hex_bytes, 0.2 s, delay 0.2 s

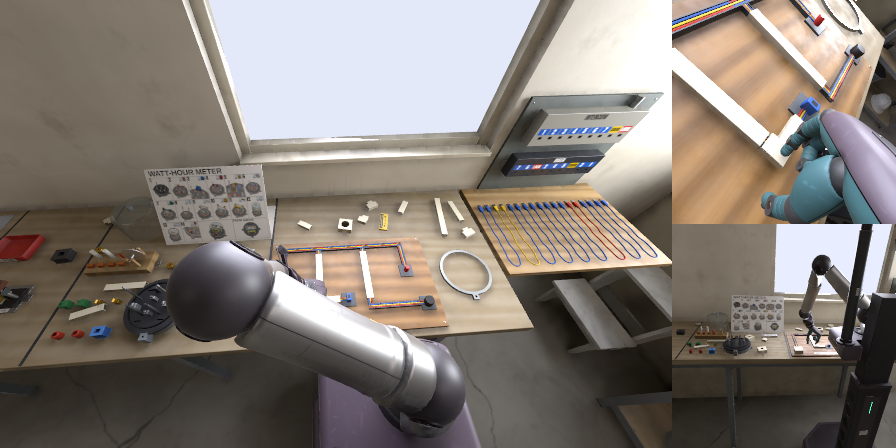R -79 768 315, -15 99 -3, 96 15 21, 28, tips 15 17 124, 15 77 126, 7 44 74, -10 40 66, -22 40 59. Base. Head -4 51. Camera 1673, 0 77 63, 100 0 0

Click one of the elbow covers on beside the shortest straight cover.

80280E854800800800B55800800800800800800800800800800800800800800800800800800800800
